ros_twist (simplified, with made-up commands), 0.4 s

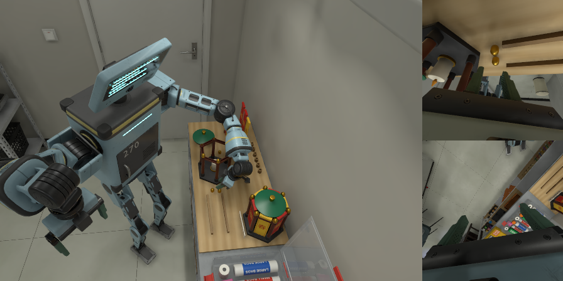R 379 -453 593, 0 0 -100, 0 100 0, 110. L 424 193 93, -48 -11 -87, 23 -97 0, 37. Base. Camera 801 -552 1273, -36 60 -72, 83 55 4

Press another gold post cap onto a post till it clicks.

right_twist: {linear: {x: 0.000, y: 0.000, z: 0.000}, angular: {x: 0.00, y: 0.00, z: 0.00}}
right_gripper: {position: 0.110}
left_twist: {linear: {x: 0.002, y: 0.006, z: -0.038}, angular: {x: -0.01, y: 0.02, z: -0.11}}
left_gripper: {position: 0.037}
cmd_vel: {linear: {x: 0.000, y: 0.000}, angular: {z: 0.000}}
